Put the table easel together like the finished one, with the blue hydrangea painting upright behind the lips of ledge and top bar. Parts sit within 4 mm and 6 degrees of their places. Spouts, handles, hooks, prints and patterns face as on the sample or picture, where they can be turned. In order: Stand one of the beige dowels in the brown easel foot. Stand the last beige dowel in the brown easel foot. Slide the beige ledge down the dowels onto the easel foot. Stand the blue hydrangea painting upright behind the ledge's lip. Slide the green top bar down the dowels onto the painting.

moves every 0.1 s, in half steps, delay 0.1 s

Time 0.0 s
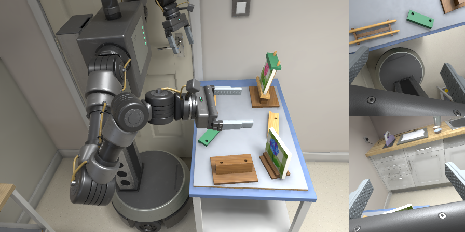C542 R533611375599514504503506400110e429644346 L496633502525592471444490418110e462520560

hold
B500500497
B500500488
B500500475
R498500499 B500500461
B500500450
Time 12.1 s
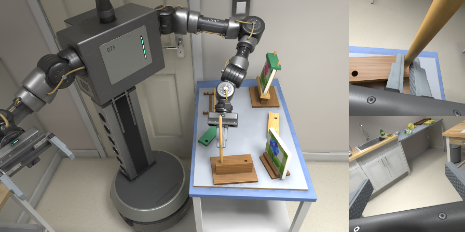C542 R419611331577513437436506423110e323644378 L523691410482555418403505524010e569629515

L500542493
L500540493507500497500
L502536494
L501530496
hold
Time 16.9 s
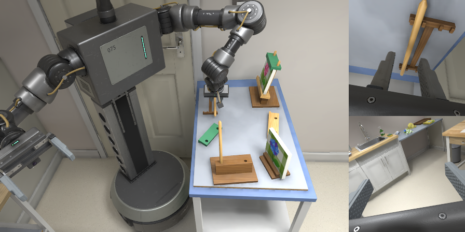C542 R420611331577514437436506423110e323644378 L530706503507586551401499515036e561604491

L502506556531498495500
L502504543524498497500
L502502526517498497500
L501500513
hold
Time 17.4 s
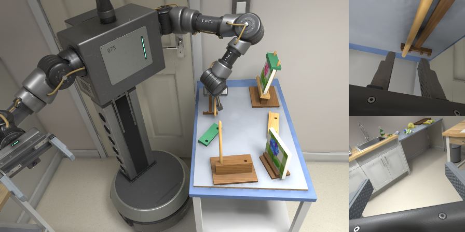C542 R420611331577514437436506423110e323644378 L530707515508571570401499511036e559612485

hold
hold
L499508502
L499518504
L500532507
L500540510
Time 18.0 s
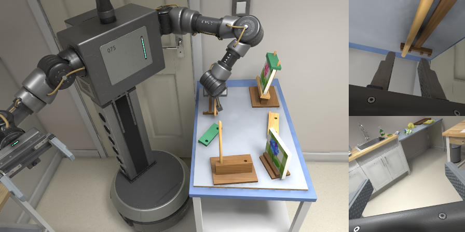C542 R419611331577514437436506423110e323644378 L530709516508570571401500511036e558614485

L501544513
L502540511
L500528507
L499518504500500500464
hold
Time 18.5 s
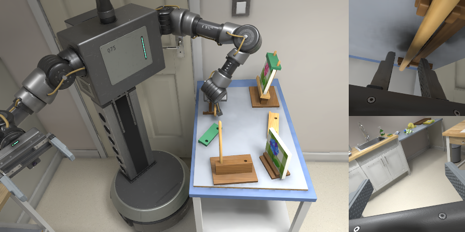C542 R419611331577514437436506423110e323644378 L530718519508570571401500511036e558623486

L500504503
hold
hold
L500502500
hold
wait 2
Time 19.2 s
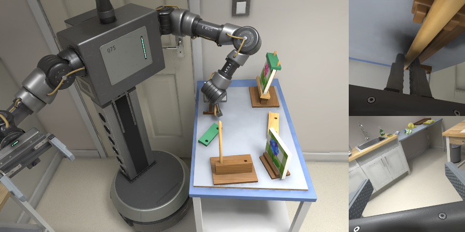C542 R419611331577514437436506423110e323644378 L530719519508570571401500511010e558624486

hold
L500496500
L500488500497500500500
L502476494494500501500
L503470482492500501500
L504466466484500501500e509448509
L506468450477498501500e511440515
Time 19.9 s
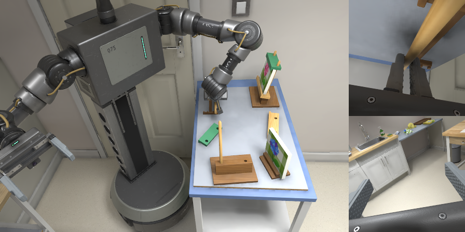C542 R419611331577514437436506423110e323644378 L530715517508573568401500512011e559619487

L509472435467498501500e515436528
L511478425462498502500e516440536
L514478422460498501500
L513478419459498503500
L511476415459498503500
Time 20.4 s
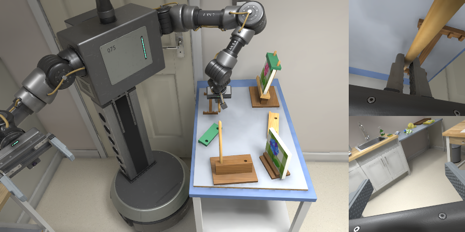C542 R419611331577514437436506423110e323644378 L533708500506589545400502510010e563605493

L511474415461498504500e522484559
L513474412460498501500
L515474413460498501500
L513474412460498501500
L512472413461498504500
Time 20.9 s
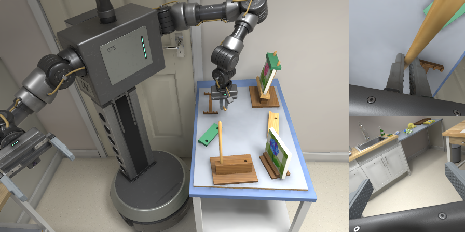C542 R420611331577514437436506423110e323644378 L536702478504599512400503508010e567599506

L513472412459498503500
L513472412459498503500
L512472413459498503500
L512472413459498503500
L513472412459498503500e506514526
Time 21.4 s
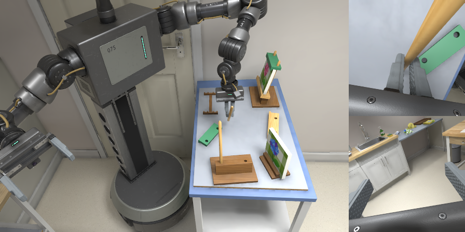C542 R419611331577514437436506423110e323644378 L539695456501598478400502505010e569599515

L513472412460496501500
L512472413460498501500
L512474413459498503500
L513476416459498503500
L513476419459498503500
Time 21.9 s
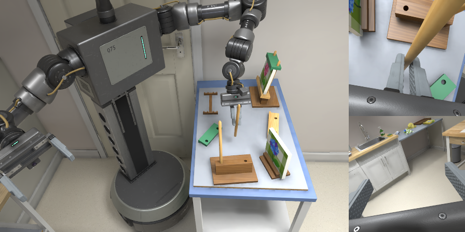C542 R419611331577514437436506423110e323644378 L542688434500585447400502502010e571604521

L512478420459498503500
L511478422459498503500
L509482431464498502500e499546502
L507486441469498503500e500538500
L506490457477500501500
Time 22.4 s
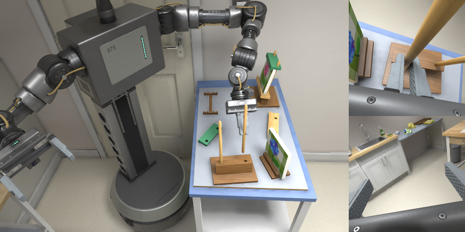C542 R419611331577514437436506423110e323644378 L545683416500564423400500500010e572616523

L504496473484500501500
hold
L500500497
L498498499498500499500
hold
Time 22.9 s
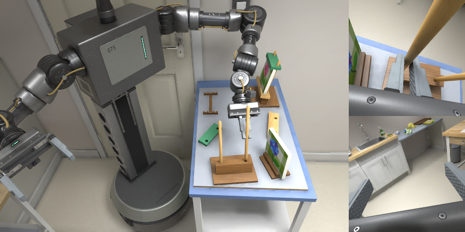C542 R419611331577514437436506423110e323644378 L546682411500556417400499500010e571620523

hold
hold
L499504502
L499508502
L500516500
L500520500
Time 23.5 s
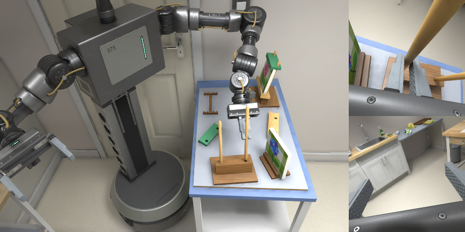C542 R419611331577514437436506423110e323644378 L546683411500556417400500500010e571621523

L500522497
L500522497
L499524494
L501530496
L500542493
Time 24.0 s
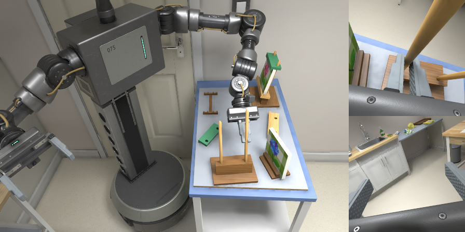C542 R419611331577513437436506423110e323644378 L546686410500555416400500500010e571624522

L501554491
L501558488
L501556488506500502500
L500550490
L500548493507500500500
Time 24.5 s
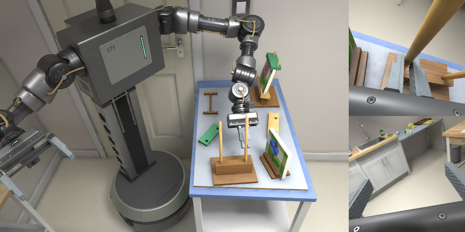C542 R419611331577513437436506423110e323644378 L546693409500554416400500499010e570629521

L501542496
L501536496
hold
hold
hold
L500518500504500501500
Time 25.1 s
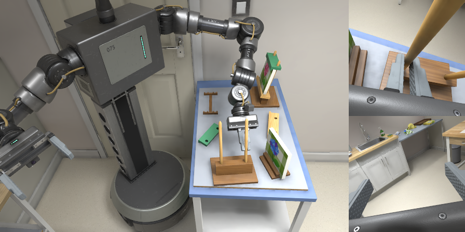C542 R419611331577513437436506423110e323644378 L546695408501554416400500499010e569631519

L500504500502500501521
L500502500500500500500
hold
hold
L499496502
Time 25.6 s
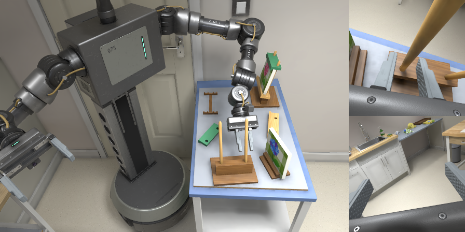C542 R419611330576514437436506423110e323644378 L546696408501554416400500499031e569632520

hold
hold
hold
L501496506
L500492514
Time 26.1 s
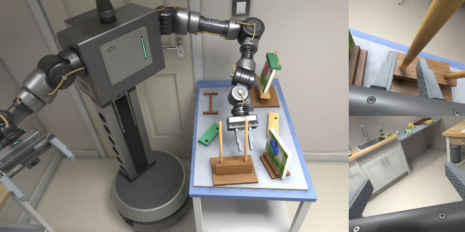C542 R419611331577514437436506423110e323644378 L546695408501554416400500499031e569631520

L500482532502500501500e508480527
L502478550503502500500e511470544
L505480572507504500500
L510494590510508500500
L520510600516512499500
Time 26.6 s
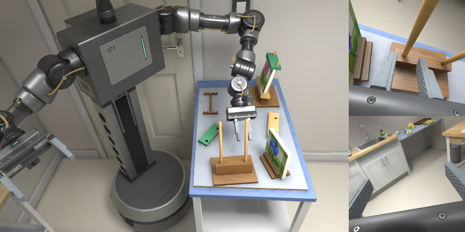C542 R419611330577514437436506423110e323644378 L546691420500557418400500501031e571627528

L531528602521514498537
L545536595524516497500
L559540586524518497500
L576542573524518497500e499474526
L587542561524516497500
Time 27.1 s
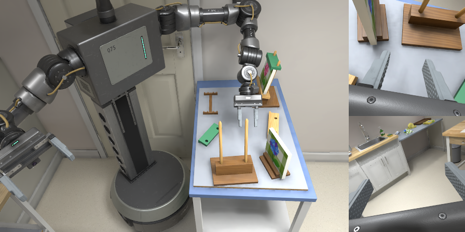C542 R419611331577514437436506423110e323644378 L557698443491570429401501514058e571621546

L595538545524516497500
L599536533524516497500
L595532518521514495500
L582526509517510497500
L561518504512508496500
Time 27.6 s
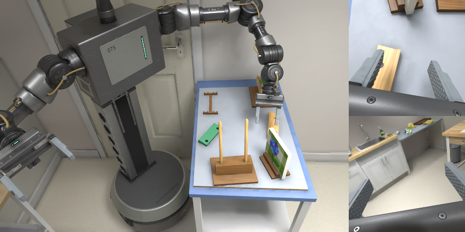C542 R419611331577514437436506423110e323644378 L580707452485582445404500527068e572617543

L539510500508506499500
L517506500
hold
hold
hold
hold
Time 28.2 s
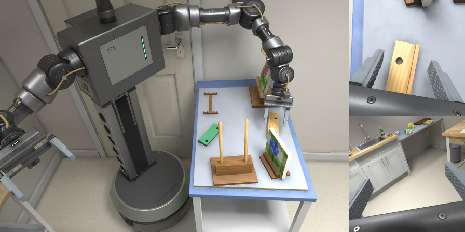C542 R419611331577514437436506423110e323644378 L587709452483585450405499530068e572617535

L501506498
L500516497
L497530493
L497540490
L497544490500500497500
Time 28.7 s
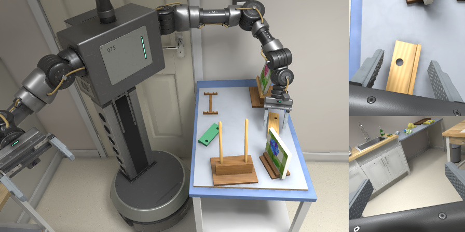C542 R419611331577514437436506423110e323644378 L586713451483585450405499530068e572619534

L499540492
L498528496
L500516497500498500460
L501506498500498500460
L500504500500500500460
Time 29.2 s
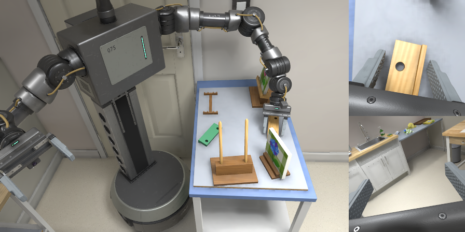C542 R419611331577514437436506423110e323644378 L586720450485585449404500529057e571624531

L499502502500500500460
L500502500500500500490
L500502500500500500490
L500502500500500500490
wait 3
L500496500
L499488502
L500478500500496500500
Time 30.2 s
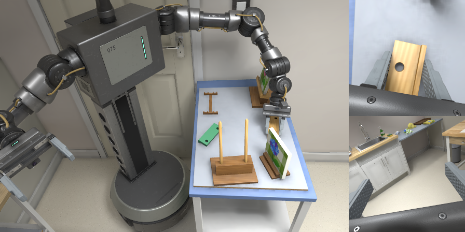C542 R419611331577514437436506423110e323644378 L586721450484585449404500529046e571624531

L498472499500492500500
L496472495500482500500
L495478494500474500500
L492488494500466500500e501492516
L490496493500462500500
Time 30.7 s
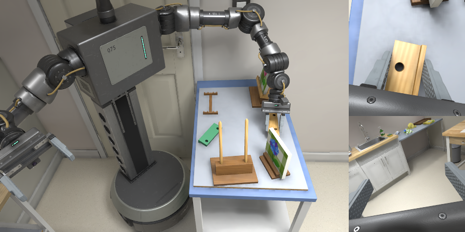C542 R419611331577514437436506423110e323644378 L585715449490585448402500519046e572621534

L489500492500460500500
L489500492500460500500
L490500493500460500500
L489500495500458500500
L489498495500460500500
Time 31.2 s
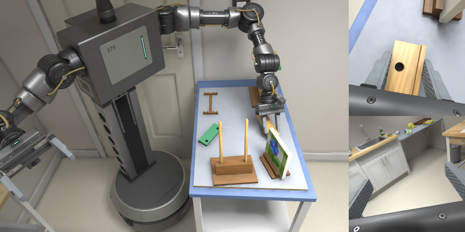C542 R419611331577514437436506423110e323644379 L583715447508585448401500485046e572622536

L487500494500460500500
L487500494500460500500
L487500494500460500500
L489500495500460500500
L489500495500460500500
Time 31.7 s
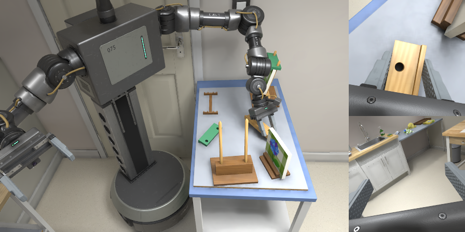C542 R419611331577514437436506423110e323644379 L580715446525585453412500452046e571624533

L488500496503458500500e498498447
L488500496503458500500
L486498495500460500500
L486500495500460500500
L487500498500460500500
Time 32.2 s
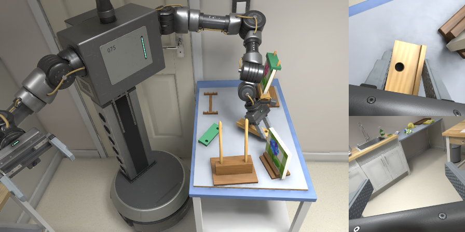C542 R419611330577514437436506423110e323644378 L577715445540585465434500425046e570625521

L487500498502458501500
L487500498502458501500
L485500497500458500500
L485502497501458498500e474490418
L484500498500458500500e471476416
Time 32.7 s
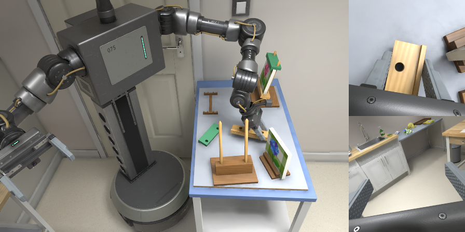C542 R419611331576514437436506423110e323644378 L574715444549585480463500407046e567627506

L487498498500460500500e467470418
L487502501502462501500e470480432
L490508500502470501500e472490446
L492516501500478500500e479500463
L496520499500486500500e484504474
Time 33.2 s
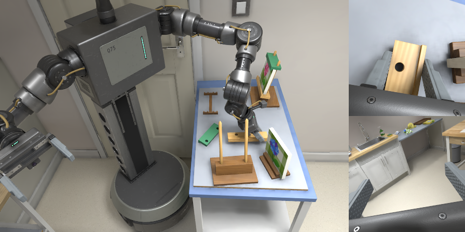C542 R419611330576514437436506423110e323644378 L571716444553585497494500400046e560623488

L498522499e490504483
L500518500e492500487
L500512500e496496492
Le498496496
hold
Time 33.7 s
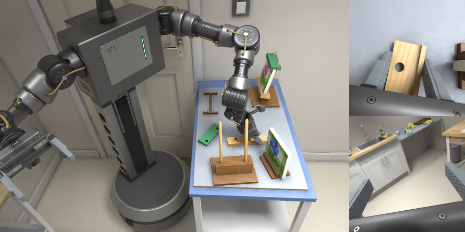C542 R419611331577514437436506423110e323644378 L570720443553585501501500400046e557623483

L499500502
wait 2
L501500498500500500521
L501498498
L498492499
L496482499
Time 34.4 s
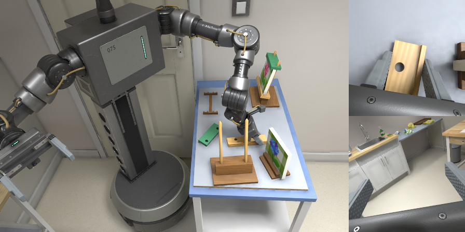C542 R419611331577514437436506423110e323644379 L570720443553585501501500400050e557623483

L493462500e499468494
L490446500e498442489
L488446499e496442488
L490460500e495454487
L494480501e496476492
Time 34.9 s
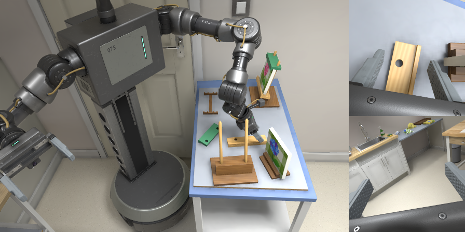C542 R419611331577514437436506423110e323644378 L568711443553585500500500400067e556614482

L500492500e496486495
hold
hold
hold
R507506507500496500460 L503496510501500498500
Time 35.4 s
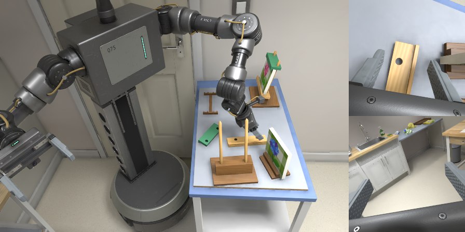C542 R419611331577514437436506423110e323644378 L568709443553585501501500400067e556610481

R516514516503492500460 L507490522502502497500
R533528533504484501460 L512480542503506495500
R547540548506476502500 L516472560503510492500e519466533
R563552566507468500473 L524464581504512491500e520446541
R572556575509464501500 L526460592506512492500
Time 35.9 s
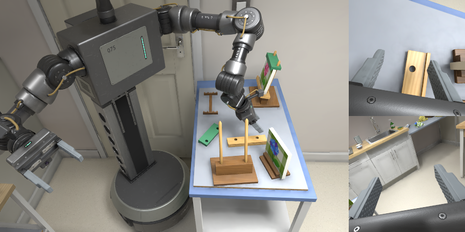C542 R427618338584516448446508416073e324647379 L570704452557582500496502400067e558607485

R576554580509462501500 L527458597507512490500
R578554584509462501500 L527460597507512490500
R577552586510466502500 L526468589507512490500
R575552585512468504500 L522474577506510492500
R573550583511472505500 L515484552505508493500
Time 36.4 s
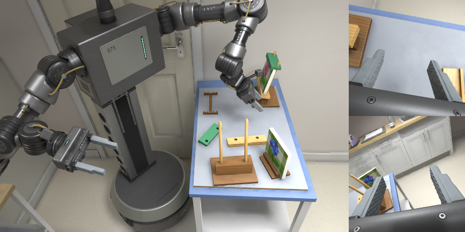C542 R445631358595520476473515405068e330655378 L577695475563578497486508401067e565597500

R573554583511472508500 L510490534503506495500
R571554579511476512500 L504496515
R570560581510478517500
R567560579506482519500
R564560579502484521500
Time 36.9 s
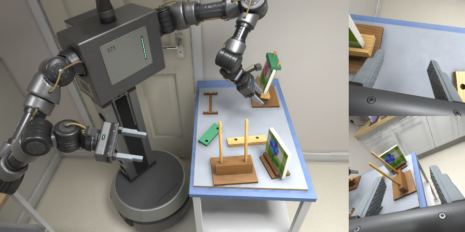C542 R463645378595531498491522403068e346659370 L578693481565576496482510402067e567596506

R559558573499488522500e587476456
R552554566497490522500e577454454
R550556565492492521500e587450456
R554556570487492522500e625466465 L500500500
R559558576479490522500e655466474
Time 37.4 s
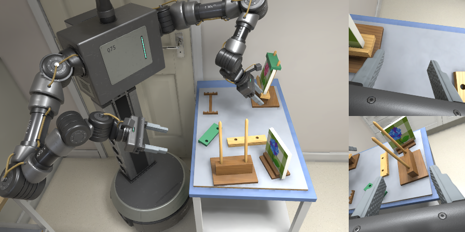C542 R477659395588547506497518402068e368654360 L578693481565576496483510402067e567596506

R561556580475488522500e666452483
R562554583474488516500e663438495
R561550584475488514500e662432506
R556552584482486512500e642440521
R556552584489486512500e625464534
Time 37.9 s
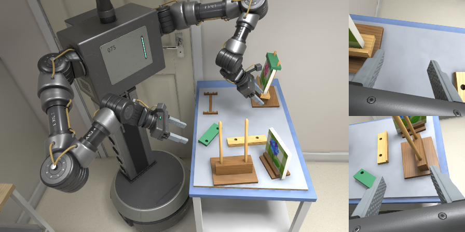C542 R493672415580560503505498400068e407643358 L578693481565576496483510402067e567596506

R556556581496490509500e600508546
R562554578503492507500e572546553
R568556570508496503500
R577552557512500501500e519600560
R587550544511504495500e505604562
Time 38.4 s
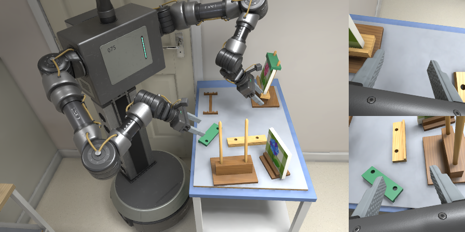C542 R509686434576564508512498401068e430646369 L578693481565576496483510402067e567596506

R594548530507506493500
R595552518505508493500
R595558515502510497500
R585560515498510499500
R572560516496510502500
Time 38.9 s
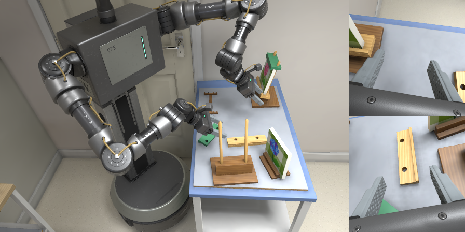C542 R532699441578562506506502400068e435664383 L578693481565576496483510402067e567596506

R554550511498508503500
R536536508498506503500
R520520502
R507508500500502500500
hold
